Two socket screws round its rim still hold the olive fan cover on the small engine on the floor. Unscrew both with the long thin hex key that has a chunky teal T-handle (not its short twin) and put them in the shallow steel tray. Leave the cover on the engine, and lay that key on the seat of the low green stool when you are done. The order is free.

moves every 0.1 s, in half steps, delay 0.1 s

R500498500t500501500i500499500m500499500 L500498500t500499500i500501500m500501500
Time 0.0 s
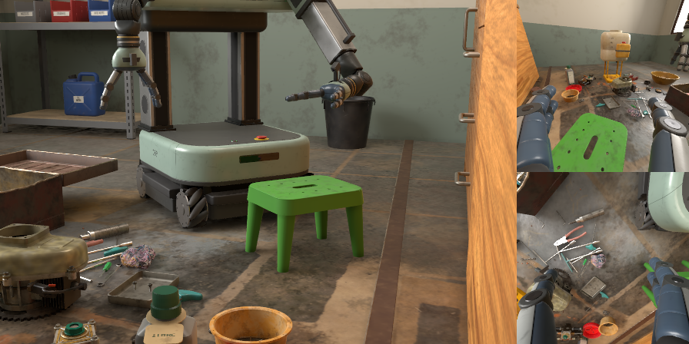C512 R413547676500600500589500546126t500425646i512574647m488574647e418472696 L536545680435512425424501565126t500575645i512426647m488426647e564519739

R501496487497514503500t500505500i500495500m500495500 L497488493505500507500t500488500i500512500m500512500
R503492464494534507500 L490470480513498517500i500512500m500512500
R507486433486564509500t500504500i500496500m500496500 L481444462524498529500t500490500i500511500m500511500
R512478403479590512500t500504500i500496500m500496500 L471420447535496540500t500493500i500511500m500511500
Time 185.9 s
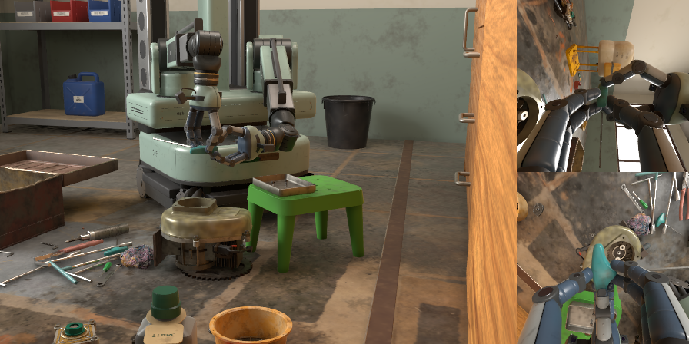C512 R465568626494600495432500574023t500478645i512518646m488518646e463509654 L472571632426500432500400500005t500512645i512489647m488491646e516561697

Rt500498500i500502500m500502500 Lt500482491
Rt500496500i500504500m500504500 Li500517493m500514493
Rt500493500i500510500m500510499 Lt500482491
Rt500493500i500510500m500510499 Lt500481491
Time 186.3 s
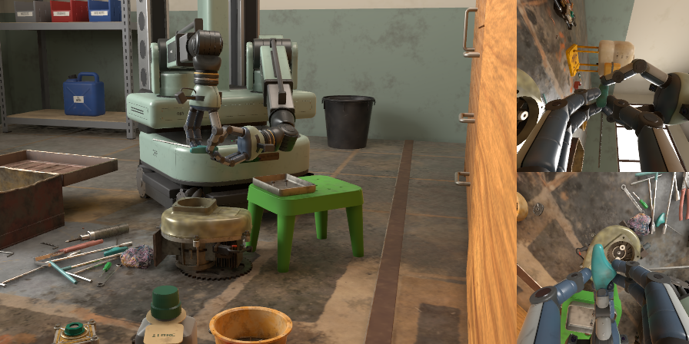C512 R465568626494600495432500574032t500473645i512523646m488523647e463509654 L472571632426500432500400500004t500511645i512489647m488491646e516561697

Rt500497500i500506500m500506500 Li500518492m500515493
Lt500481490i500519492
hold
Lt500480490i500519491m500516492
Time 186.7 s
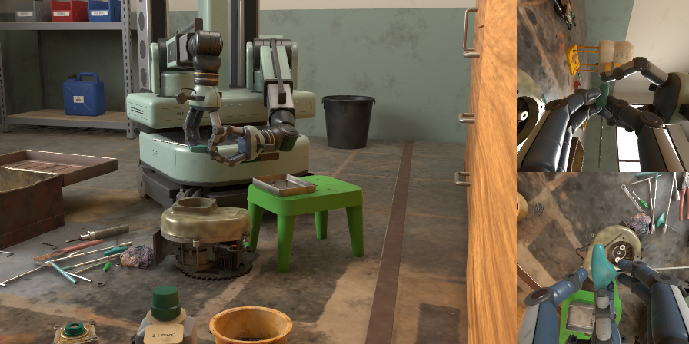C512 R465568626494600495432500574042t500470645i512529646m488529646e463509654 L472571632426500432500400500004t500511645i512489647m488491646e516561697

R500494500
R500488500 Li500520491
R497476497500498500500 Lt500479489m500517491
R491460493500496500500 Li500521490
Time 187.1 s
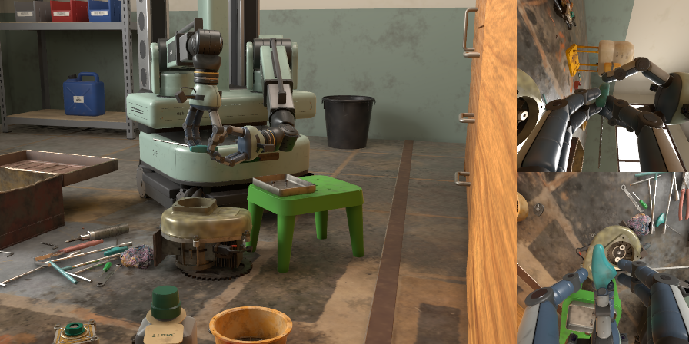C512 R465568626494600495432500574042t500470645i512529646m488529647e463509654 L472571632426500432500400500004t500511645i512489647m488491646e516561697

R481448484502490499500
R470442473504480499500
R460446462505468496500 L502496499499500498500
R451452455507460495500 L502494499496500495500
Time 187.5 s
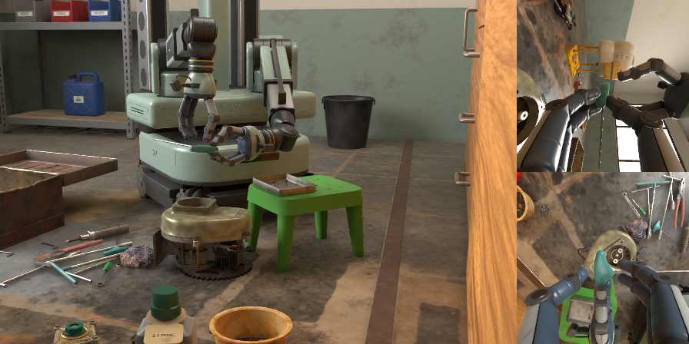C512 R461559623496600496425500567042t500470645i512529646m488529647e459501649 L472571632426500432500400500004t500511645i512489647m488491646e516561697

R444458449507452495500 L503488497489500489500
R445460446507444495500 L507480495483500483500
R457458448505430496500 L510472492476498477500
R476456454504412499500 L512466491470498471500
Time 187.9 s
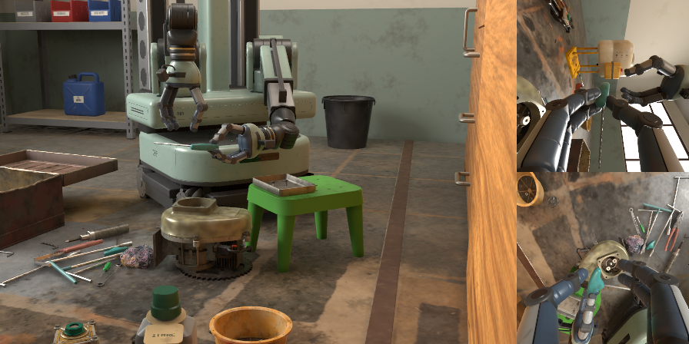C512 R454553615499600499411500546042t500470645i512529646m488529647e452497642 L473569631426501432493400506004t500511645i512489647m488491646e516560696

R498454460502398499500 L512464491466498468500
R511456466502390499500 L513462489466498466500
R520456469500386500500 L513460489466498466500
R523456470500384500500 L513460489466498466500
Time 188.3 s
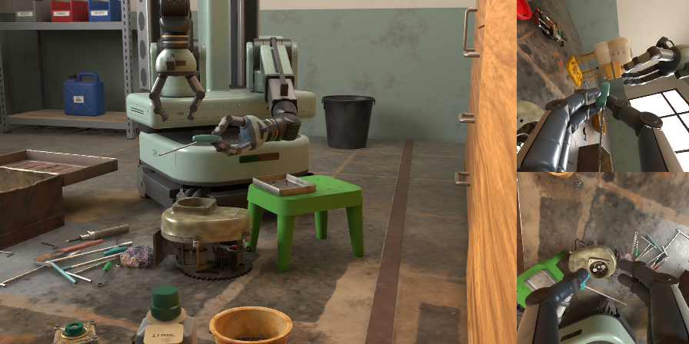C512 R453546609500600500400500491042t500470645i512529646m488529647e450491634 L475563630427501431475406524004t500511645i512489647m488491646e517555696

R523458472500384500500 L513460489463498465500
R523458472500384500500 L513460489463498465500
R524460474500386500500 L513460489463498465500
R524464478500386500500 L513460489466498466500
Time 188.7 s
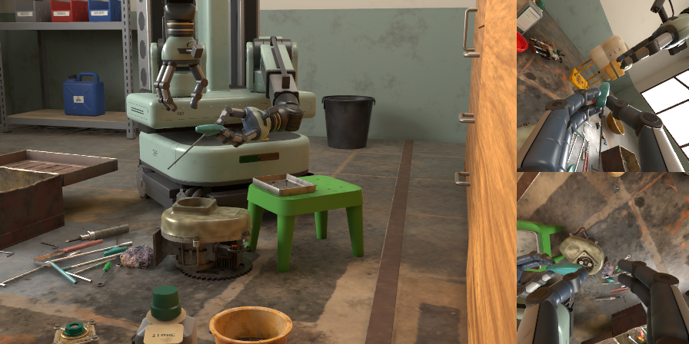C512 R457538603500600500433500426042t500470645i512529646m488529647e454483627 L477556628429502430455422544004t500511645i512489647m488491646e519548694

R524470484500386500500 L514462491466498466500
R522478491500384500500 L513460489466496466500
R522482496500384500500 L513460489463496465500
R522484496500384500500 L513460489463498465500
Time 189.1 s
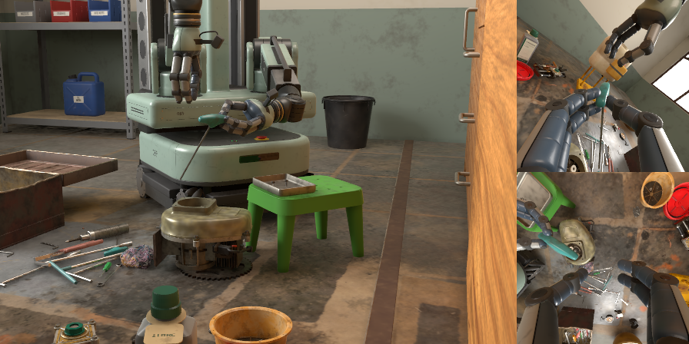C512 R461534601500600500491500400042t500470645i512529646m488529647e457480625 L479550626430502428441442556004t500511645i512489647m488491646e520543694

R523486498500390500500 L513460489463498465500
R521488498500398500500 L514460491466498466500
R516490498500416500500 L514460491466498466500
R513492499500438500500 L515460488466498466500
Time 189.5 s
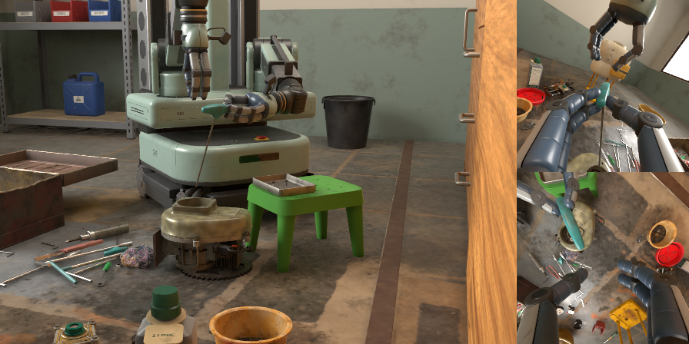C512 R464533601500600500548500412042t500470645i512529646m488529647e460478624 L481544624431501427431468565004t500511645i512489647m488492646e521538693

R508494499500462500500 L513462489466498466500
L511466489467498470500
L510470492473498474500
L507478495480498482500
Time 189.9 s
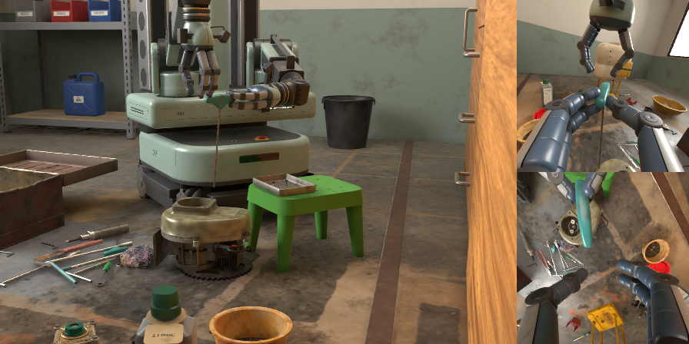C512 R465532601500600500562500422042t500470645i512529646m488529647e461478624 L483538622432500426427493568004t500511645i512489647m488492646e522534692

L505486496
L502492499494500496500
hold
hold
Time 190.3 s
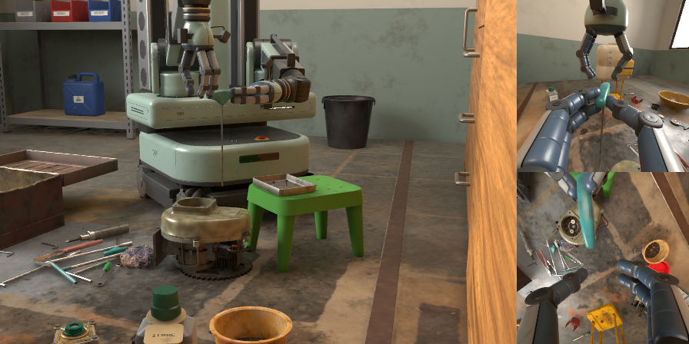C512 R465532601500600500562500422042t500470645i512529646m488529647e461478624 L484537622433500426426500568003t500511645i512489647m488492646e522533691

hold
R502498506t500504500i500496500m500496500
R504500511i500497500m500497500
R508502521i500497500m500497500
R513506529t500505499i500496499m500496499
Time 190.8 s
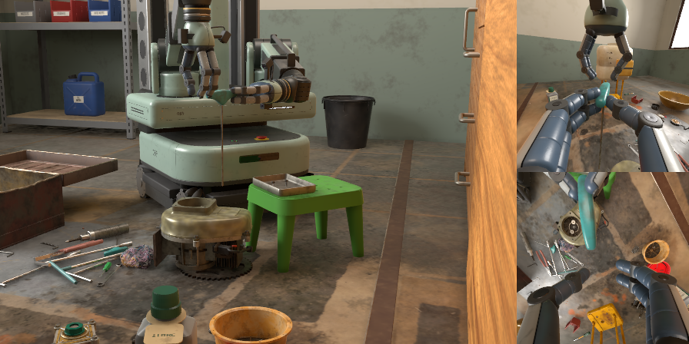C512 R465532602500600500562500422036t500473645i512526646m488526646e461478625 L484537622432500426426500568003t500511645i512489647m488492646e523533691

R519508540t500499500i500501500m500499500
R528508545t500505499i500496499m500496499 Lt500480490i500522490m500518491
R534506545t500498501i500501501m500501501
R539504541
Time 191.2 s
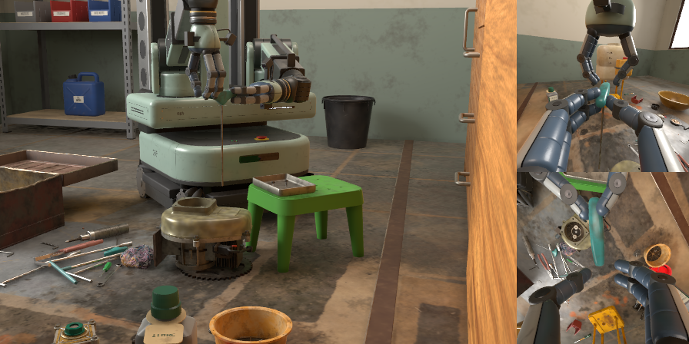C512 R469534609500600500562500422030t500477645i512524646m488524646e464480632 L484537622432500426426500568003t500511645i512489647m488492646e522533691

R540502536499502498500
R537500531 L500498500499500498500
R528500523
R521500516500500500500
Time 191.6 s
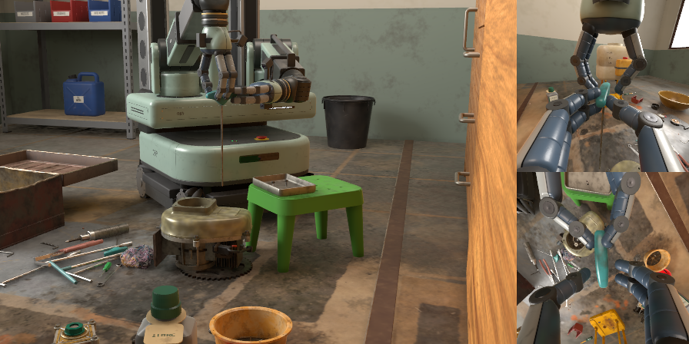C512 R475535613500600499561499421034t500474645i512525647m488525647e468480637 L484537622432500426426500568003t500511645i512489647m488492646e522533691

hold
R504498505
hold
hold
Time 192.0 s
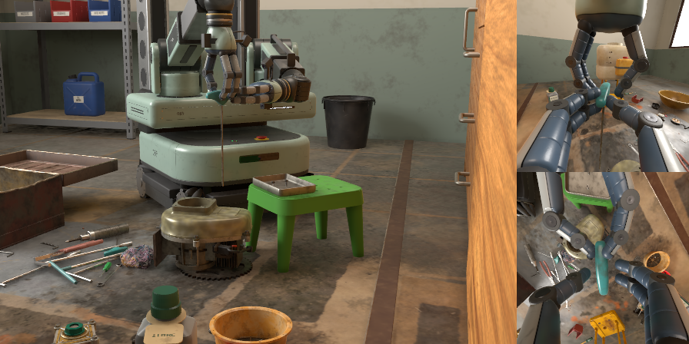C512 R477535615500600499561500421034t500474645i512525647m488525647e470480638 L484537622432500426426501568003t500511645i512489647m488492646e522533691

hold
R500496500t500505500i500495500m500494500
R500494500
Rt500505500i500495500m500494500
Rt500505500i500495500m500494500
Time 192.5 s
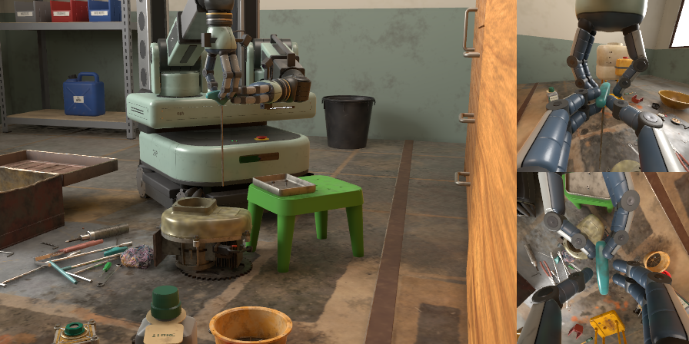C512 R477534615500600500561500421025t500478645i512521647m488520647e470480639 L484537622432500426426501568003t500511645i512489647m488492646e522533691

Rt500505500i500495500m500494500
Rt500505500i500495500m500494500
Rt500505500i500495500m500494500
Rt500505500i500495500m500497500
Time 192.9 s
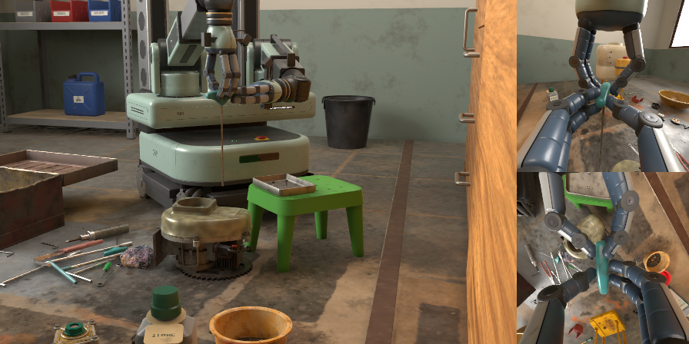C512 R477534615500600500561500421014t500484646i512515647m488514647e470480639 L484537622432500426426501568003t500511645i512489647m488492646e522533691

Rt500499500i500495500m500499499
Rt500507497i500495498m500493497
Rt500518491i500487494m500484493
Rt500529485i500480490m500477490
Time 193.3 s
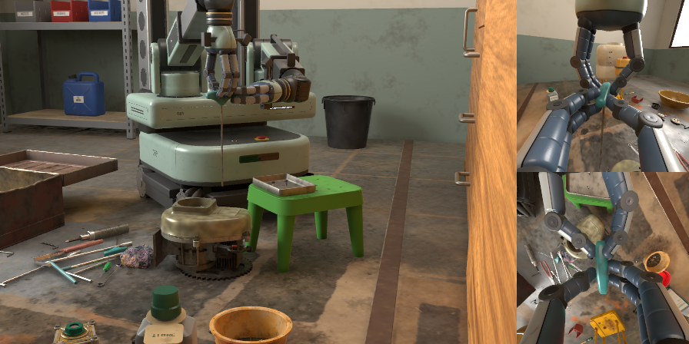C512 R477534615500600500561500421012t500484646i512513647m488513647e470480638 L484537622432500426426501568003t500511645i512489647m488492646e522533691

Rt500530483i500478489m500476488
hold
hold
Rt500528484 Lt500490496i500511495m500509496
Lt500501500i500501500m500501500
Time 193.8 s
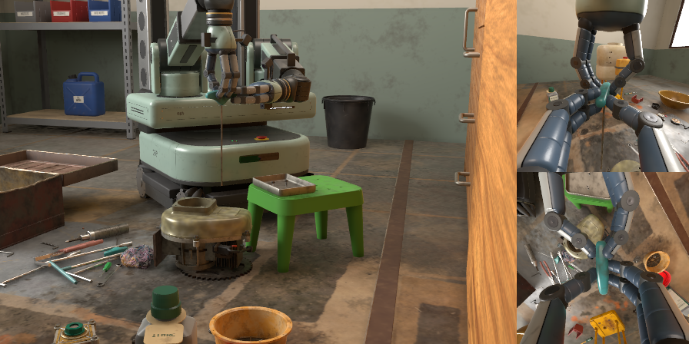C512 R477534615500600499561500421010t500486645i512513646m488512647e470480639 L484537622432500426426500568003t500511645i512489647m488492646e523533691

Lt500502500i500498500m500498500
Lt500504500i500496500m500495500
Lt500510500i500490499m500488500
Lt500524499i500478498m500477499
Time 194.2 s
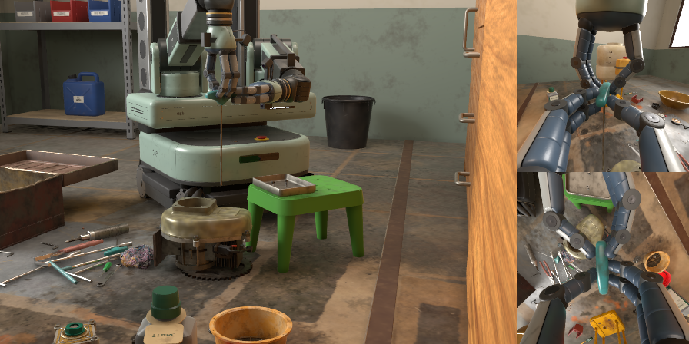C512 R477534615500600500561500421010t500486645i512513646m488512647e470480639 L484537622432500426426501568011t500515645i512485648m488489646e523533691

Lt500524500i500475499m500472500
Lt500516500i500483499m500481500
Li500493500m500491500
Lm500498500
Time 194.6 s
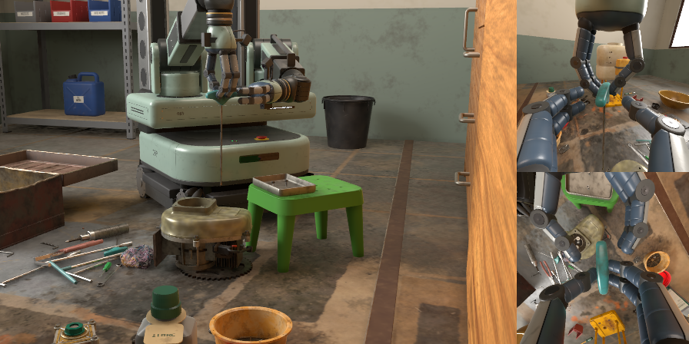C512 R477534615500600500561500421010t500486645i512513646m488512647e470480639 L484537622432500426426501568059t500538645i512462646m488463646e522533691

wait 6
L504498505
L511498511
L525500525
L539502541502500499500
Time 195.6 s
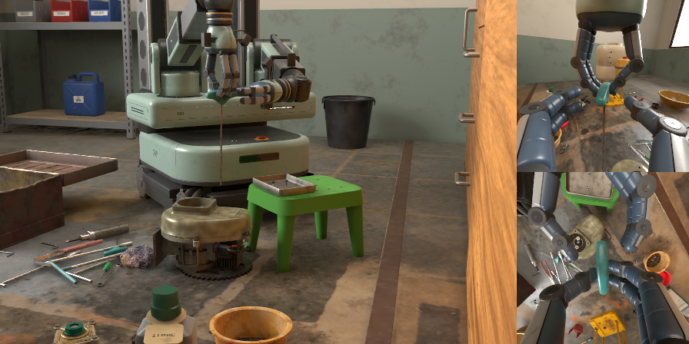C512 R477534615500600500561500421010t500486645i512513646m488512647e470480639 L485537623432500426426501568060t500539645i512462647m488462646e524533693

L555512558505498496500
L567524569510496492500
R503498501 L571540573515494488500
R505500502500504500500 L572554571520492484500
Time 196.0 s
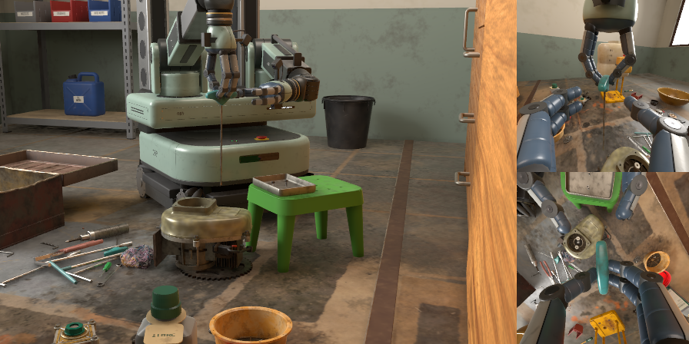C512 R477534615500600500561500421010t500486645i512513646m488512647e470480639 L494540632434504425425500566060t500539645i512462647m488462646e531533703

R511504502500512500500 L566568565523490481500
R517508504500520500500 L557578553527488477500
R524512506500528500500 L541582540531486475500
R529516508500534500500 L526578524532486477500
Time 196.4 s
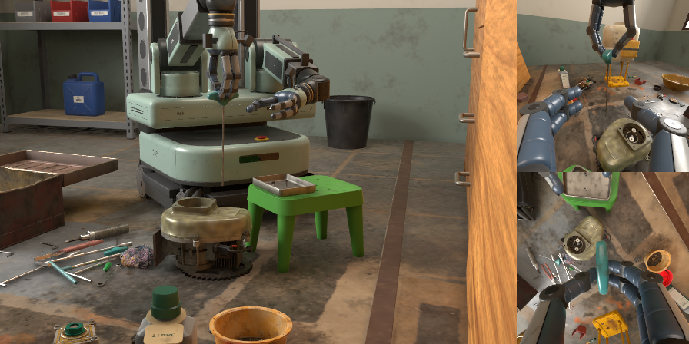C512 R478535615500600500557500418010t500486645i512513646m488512647e471481639 L503550641438518423422500563060t500539645i512462647m488462646e534534712

R533518509500540500500i500477488 L513564512526488479500
R535520508500542500500 L504546505520492484500
R535520508500542500500 L501528502513496489500
R536522510500542500500
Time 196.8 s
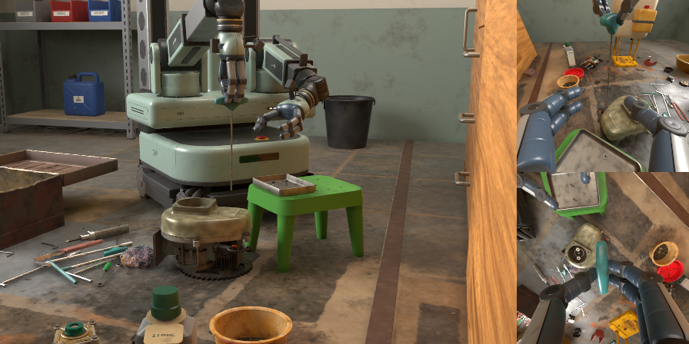C512 R483538617500600500539500408009t500486645i512513646m488512647e476483640 L507562644447537424418500557060t500539645i512462647m488462646e533534715

R533524509500542500500
R529528508500542500500
R525532510500542500500
R519536510500542500500
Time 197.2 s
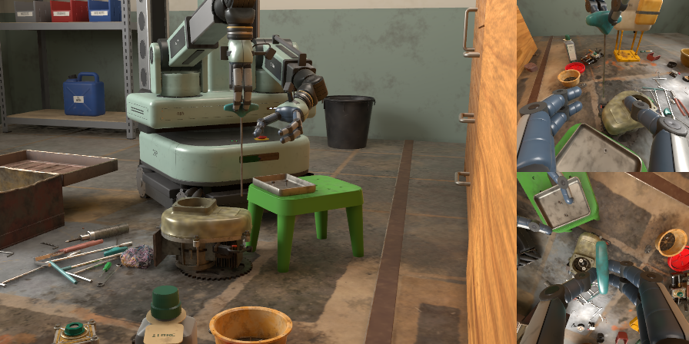C512 R489543618500600500513500401009t500486645i512513646m488512647e481488641 L507564644448541425418501557060t500539645i512462647m488462646e532534714

R514540509499540498500
R509540507499538498500
R507534506500530500500
R506524504500522500500
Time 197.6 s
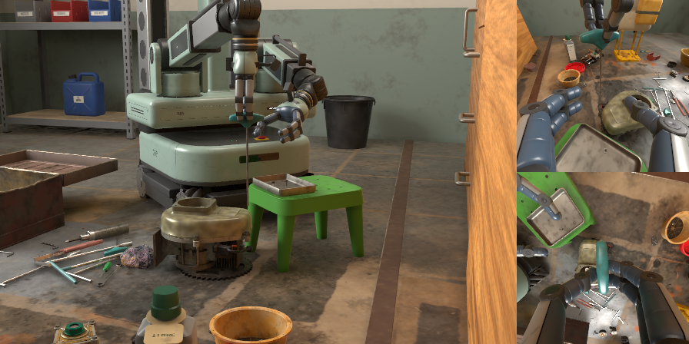C512 R491550620500600500490500401009t500486645i512513646m488512647e482494643 L507563644448541425418501557060t500539645i512462647m488462646e532534714

R503516503500514500500
hold
hold
hold
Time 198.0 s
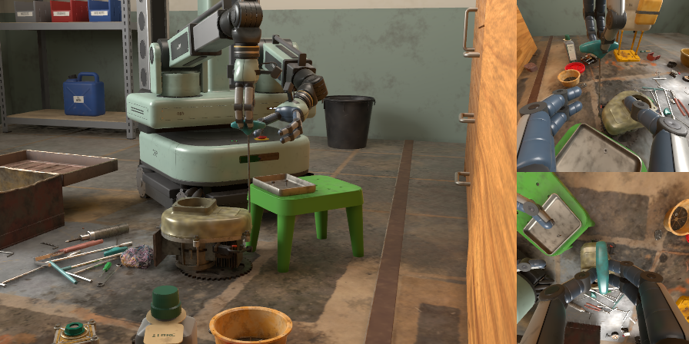C512 R492553620500600500482500402009t500486645i512513646m488512647e483496643 L507563644448541425418501557060t500539645i512462647m488462646e532534714

hold
R500500500
R499506503498500501500
R499514503497500503500
R497522503495500504500
R499530503495500504500
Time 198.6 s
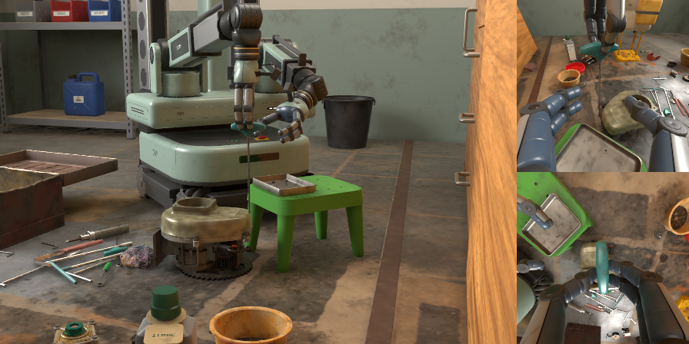C512 R492554620500600499482499402009t500486645i512513646m488512647e483497644 L507563644448541425418501557060t500539645i512462647m488462646e532534714

R497536503
R499536503
R500532500
R500524500
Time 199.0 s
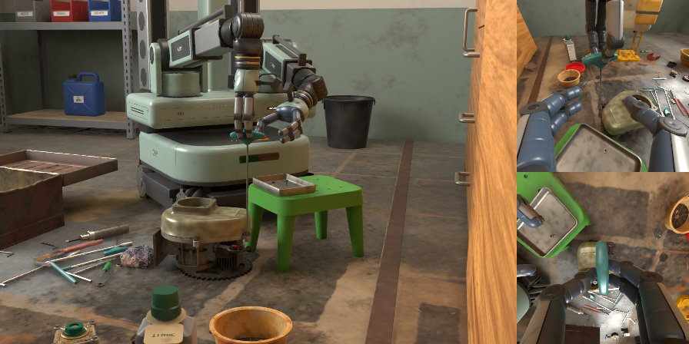C512 R491559621498600497482497402009t500486645i512513646m488512647e483501645 L507563644448541425418501557060t500539645i512462647m488462646e532534714

R500516500
R500508500
hold
hold
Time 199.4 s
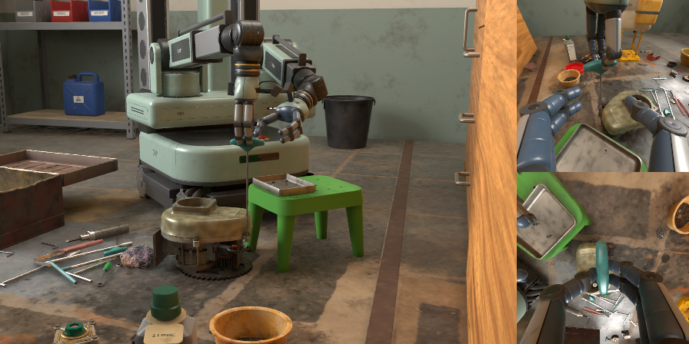C512 R491563620498600497482497402009t500486645i512513646m488512647e483505645 L507563644448541425418501557060t500539645i512462647m488462646e532534714

hold
R500500500
R501502502
R501504502
R501504502
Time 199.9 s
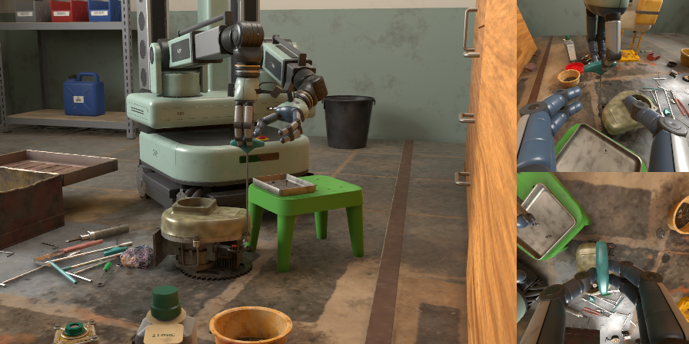C512 R491564621498600497482497402009t500486645i512513646m488512647e483505645 L507563644448541425418501557060t500539645i512462647m488462646e532534714

R500504500
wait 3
R500504500
hold
R500506500
hold
